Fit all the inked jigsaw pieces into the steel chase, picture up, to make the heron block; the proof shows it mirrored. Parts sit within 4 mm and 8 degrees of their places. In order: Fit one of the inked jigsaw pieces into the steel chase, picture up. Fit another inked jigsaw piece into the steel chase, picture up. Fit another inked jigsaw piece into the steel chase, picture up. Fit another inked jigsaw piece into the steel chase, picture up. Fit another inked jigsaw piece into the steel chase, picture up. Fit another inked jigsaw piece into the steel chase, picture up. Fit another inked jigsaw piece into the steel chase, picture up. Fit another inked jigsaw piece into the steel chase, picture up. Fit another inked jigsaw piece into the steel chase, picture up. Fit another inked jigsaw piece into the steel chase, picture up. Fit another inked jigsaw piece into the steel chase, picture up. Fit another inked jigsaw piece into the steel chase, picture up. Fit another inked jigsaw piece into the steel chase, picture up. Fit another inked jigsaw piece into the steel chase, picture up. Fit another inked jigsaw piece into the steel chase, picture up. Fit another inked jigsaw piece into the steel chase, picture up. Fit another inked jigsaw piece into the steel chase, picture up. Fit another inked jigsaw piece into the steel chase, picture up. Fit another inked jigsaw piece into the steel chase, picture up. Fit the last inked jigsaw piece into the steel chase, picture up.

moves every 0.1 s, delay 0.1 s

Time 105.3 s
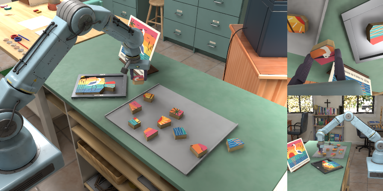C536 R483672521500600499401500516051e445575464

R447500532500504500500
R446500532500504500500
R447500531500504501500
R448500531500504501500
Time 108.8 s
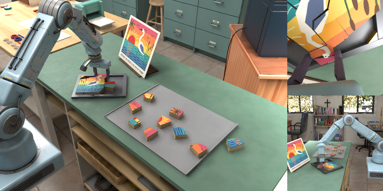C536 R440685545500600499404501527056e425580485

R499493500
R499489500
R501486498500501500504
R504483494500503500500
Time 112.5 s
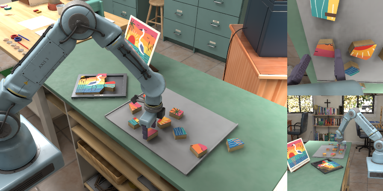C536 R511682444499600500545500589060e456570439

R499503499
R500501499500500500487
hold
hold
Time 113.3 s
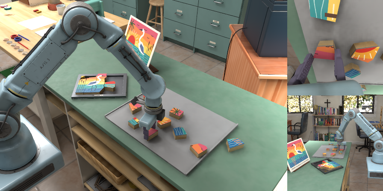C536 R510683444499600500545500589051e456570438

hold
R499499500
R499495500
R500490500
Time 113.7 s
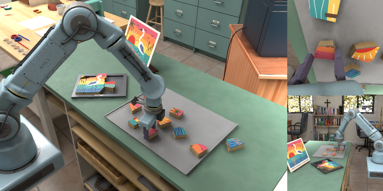C536 R510683444499600500545500589051e456570438

R500483500
R500479500
R497481503500498500500
R493487509500494500500
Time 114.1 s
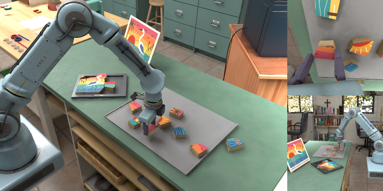C536 R510675444500600500544500590051e452565438

R485492520499487500500
R476495530499479501500
R469498539499473501500
R464499543499469500500
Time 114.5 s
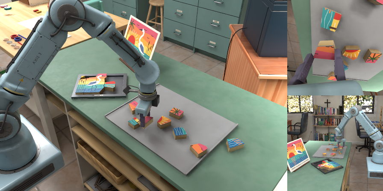C536 R500672456499600499516501599051e445562441

R462500546499468500500
R463500546499468500500
R462500547499467500500
R462500547499467500500
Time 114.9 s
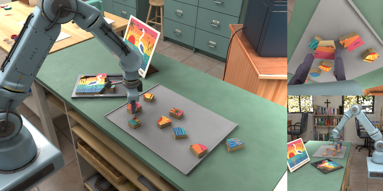C536 R485672474500600497472503596051e437559448

R463500546499468499500
R463500546499468499500
R462500546499468499500
R463500546500468500500
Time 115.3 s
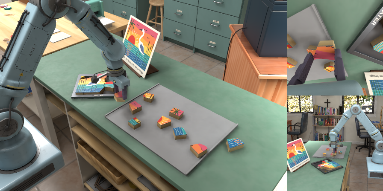C536 R468672495503600496429505570051e430559457

R462500547500468500500
R463500546500468499500
R463500546500468499500
R463500546500468499500
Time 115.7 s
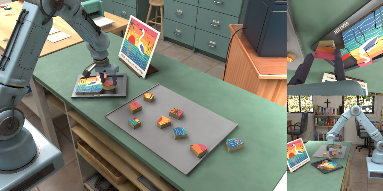C536 R451672515505600498404506528051e425562465

R462499547500468498500
R463500545500468498500
R468502540500471499500
R473504534500477500500
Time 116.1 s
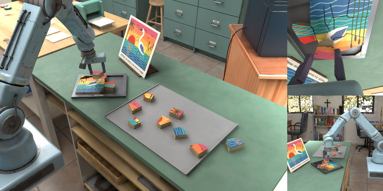C536 R435672535508600501403508479051e420567475

R481506523501485500500
R490507512501491500500
R497507504
R500505501
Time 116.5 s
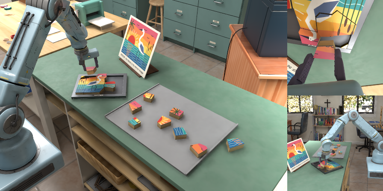C536 R428675543507600503409508459051e419571479

R500503500
hold
hold
hold
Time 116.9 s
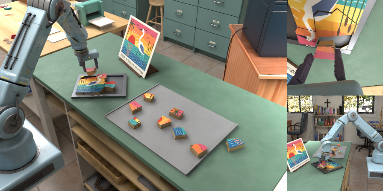C536 R428676544507600503409508459051e419571480

R500502499
R500505499500501499500
R500510500
R500512500
R500508497
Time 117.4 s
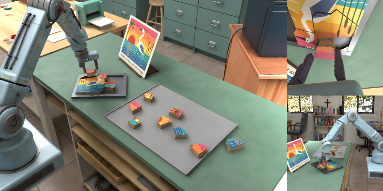C536 R428679543508600503409509460051e419573482

R500503495
R500502497
R501505499
R502507500
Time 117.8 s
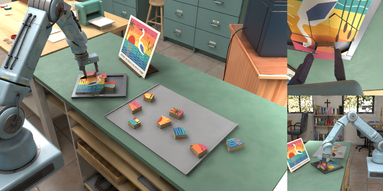C536 R428681542508600503409509460051e419573482

R503507501
R504506501
R504504501
hold
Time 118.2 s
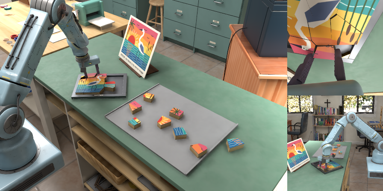C536 R429684542508600503409509460051e420575483

hold
hold
R500500501500500500510
R500500501500500500505
R500500500
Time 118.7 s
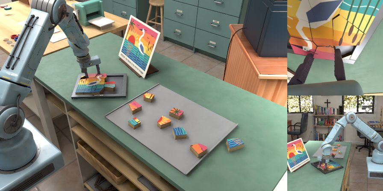C536 R429684543508600503409509460056e420575483

hold
R500499500
R499497500
R499493500
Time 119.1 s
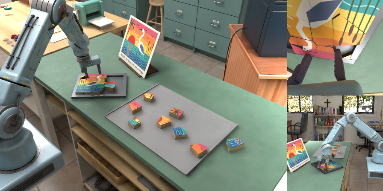C536 R429683542508600503409509460056e420574483

R500489500
R502484498500501500494
R504480495500504500500
R512480488500510501500
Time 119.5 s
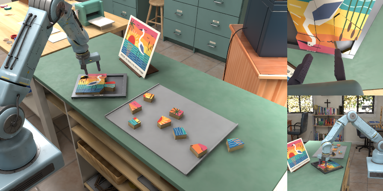C536 R430677542508600503408509463050e419571479

R523485479500519501500
R533492471500527501500
R538497465500533501500
R543500461500536501500
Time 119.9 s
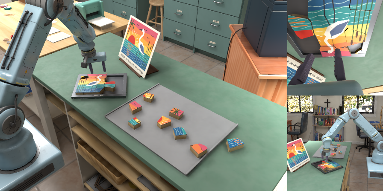C536 R443672530507600500400507500050e423565472

R544500460500537501500
R543500461500536501500
R542500461500536501500
R542500461500536501500e518499484
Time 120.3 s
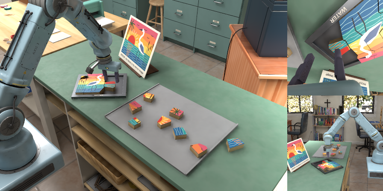C536 R463672512505600496416506554050e429563465

R543500461501536501500
R544500461501537500500
R543500461500536500500
R543500461500536501500
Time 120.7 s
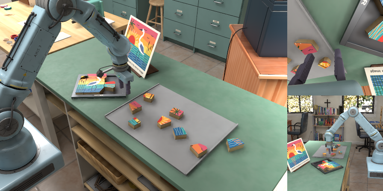C536 R482672495502600495457505590050e437564458

R543500461501536500500
R542500461501536500500
R542500461501536500500
R543500461501536500500
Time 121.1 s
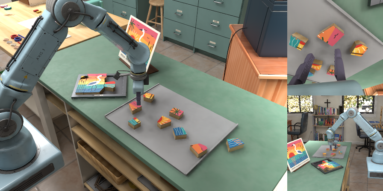C536 R501672478499600497512503599050e445567453

R543500462501536500500
R543500462501536499500
R543500460501536499500
R542500461501536499500
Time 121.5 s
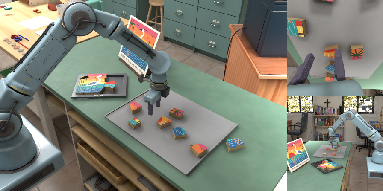C536 R520672461498600499563502578050e455574449

R543500461501537499500
R540502463500534499500
R535504468500529499500
R526507477501522499500
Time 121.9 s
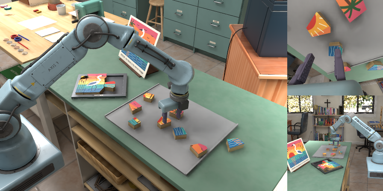C536 R539673444499600500595501532050e465584445

R516509486500513500500
R508509493500507500500
R503508498
R500505499
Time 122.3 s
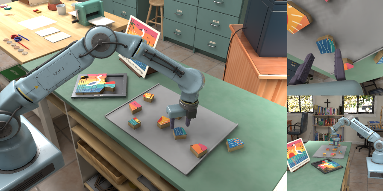C536 R542677441499600500597501523050e469589444

hold
hold
hold
hold
R500506500
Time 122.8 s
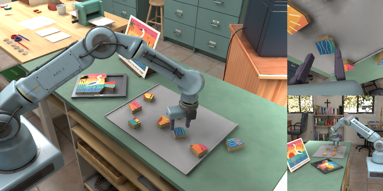C536 R542677441499600500597501523050e469589444

R500512500
R500514500
R500511500
R499509500
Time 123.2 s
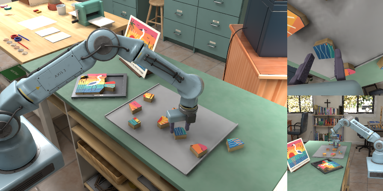C536 R542683441499600500597501523050e471591444

R499507500500500500487
R499503500
hold
hold
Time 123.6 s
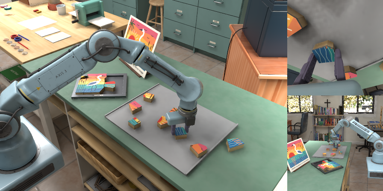C536 R542684441499600500597501523042e471592444

hold
hold
R500500500500500500490
hold
hold
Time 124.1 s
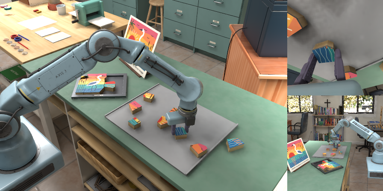C536 R542684441499600500597501523042e471592444

hold
R500499500
R500495500
R500489500
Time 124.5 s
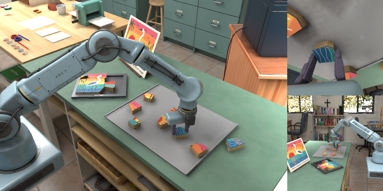C536 R542683441499600500597501523041e471592444

R499483500
R499479500500499500500
R497479503500498500500
R493483508500496500500
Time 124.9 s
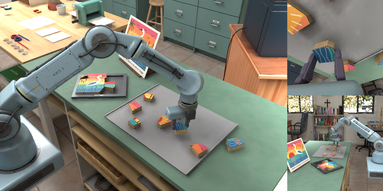C536 R541675442499600501597500525041e468587444

R483489518500490500500
R474493529500485500500
R466496538500481500500
R461499544500477500500
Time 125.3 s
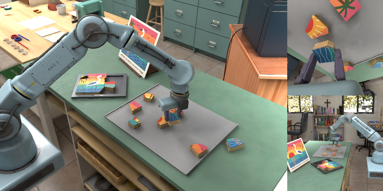C536 R531672453500600501590500545041e460579449

R459499545499476500500
R459500545499476500500
R459500545500476500500
R459500544500476501500
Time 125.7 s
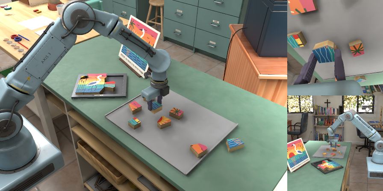C536 R512672473500600500567500574041e448571456

R459500545500476501500
R459500545500476500500
R459500545500476500500
R459500545500477500500
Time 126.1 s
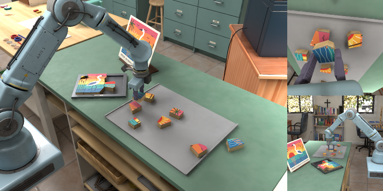C536 R494672493500600500536500593041e439568462

R459500545500477500500
R460500544500477500500
R464502540500479500500
R470505533500482501500e492504511
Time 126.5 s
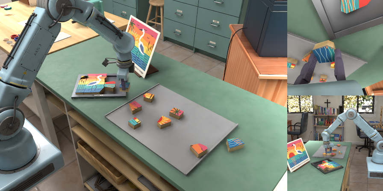C536 R476672512500600499502501600041e430567469

R480508522500488501500e498505508
R490510511500494500500
R496508504
R499506501500499500500
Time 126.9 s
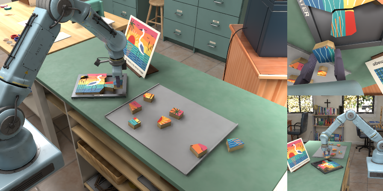C536 R470676518499600499490501600041e430570472

R500503500
hold
R500500500
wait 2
R500503500500502500500
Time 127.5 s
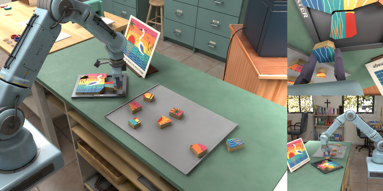C536 R470677518499600499490501599041e430570472

R501506500500503501500
R500509501
R500509500
R498507501
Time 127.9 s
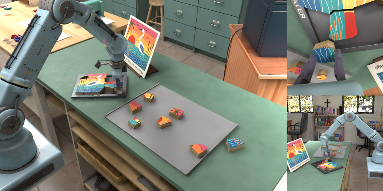C536 R470679518498600499492500600041e431572474

R496504502
R497504502
R499506501
R500508500
